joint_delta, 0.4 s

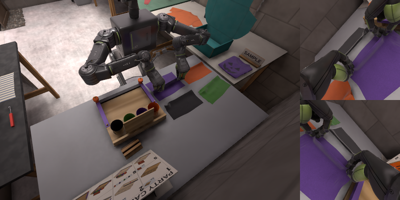R joints 91 40 -84 124 58 -81 70, 445 -76 52, 2 0 -100, 96 27 1, 0, tips 16 43 121, 24 57 124, 6 57 124, -10 43 56, -22 42 51. L joints 77 41 -69 127 54 -91 65, 438 95 52, 2 0 -100, -97 24 -2, 0, tips 16 -44 121, 23 -57 124, 6 -56 123, -10 -43 56, -22 -42 51. Torso joints 238. Base. Camera 874 -416 725, -47 30 -83, 53 85 1

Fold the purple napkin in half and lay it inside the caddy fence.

R528486525437536503446501t500504499i499496499m500497499r500500500l501499501 L537485526430540510432500t501494498i499506498m500504499r500500500l501500500 B500500500
